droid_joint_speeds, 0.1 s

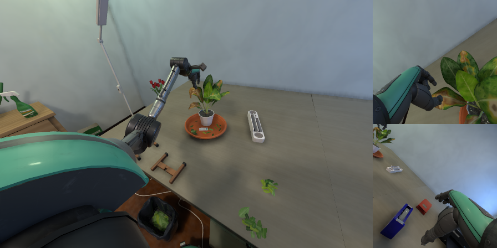R joints -3 29 55 118 86 -80 -45, 409 -452 987, 52 16 -84, 74 40 54, 96, tips 15 -12 123, 21 106 124, 4 106 125, -13 107 122, -28 104 102. L joints 62 40 -4 65 28 -65 3, 690 530 1016, 29 10 -95, -91 -28 -30, 17, tips 16 -24 124, 15 -69 125, 6 -43 74, -10 -40 66, -21 -39 60. Torso joints 224. Base. Head 43 31. Camera 131 61 1288, 54 58 -61, 68 -73 -10

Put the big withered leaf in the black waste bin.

[0.00, 0.00, 0.00, 0.00, 0.00, 0.00, 0.00, 0.00, 0.000, 0.000, 0.000, 0.000, 0.000, 0.000, 0.000, 0.000, 0.000, 0.000, 0.000, 0.000, 0.000, 0.000, 0.000, -0.13, -0.01, 0.03, -0.01, 0.00, 0.13, 0.00, 0.83, 0.000, 0.000, 0.000, 0.000, 0.000, 0.000, 0.000, 0.000, 0.000, 0.000, 0.000, 0.000, 0.000, 0.000, 0.000, 0.000, 0.000, 0.000, 0.00, 0.00, 0.00]
